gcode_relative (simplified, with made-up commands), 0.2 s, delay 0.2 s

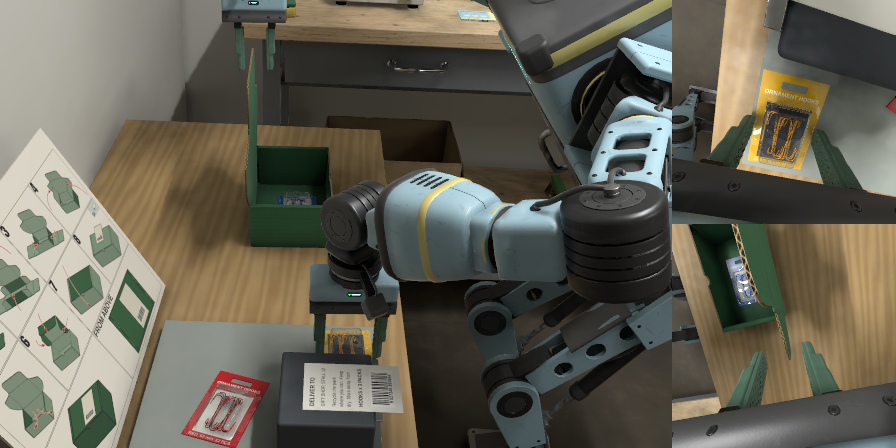R 614 -154 947, -3 20 -98, 100 2 -3, 40. L 444 383 757, 0 1 -100, 100 4 0, 66. Base. Camera 496 1166 1450, -3 -84 -54, -100 0 5

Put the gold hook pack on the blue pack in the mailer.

T2 G91 G1 X0.0 Y-0.2 Z-0.5 A0.0 B0.0 C0.0 S37.9
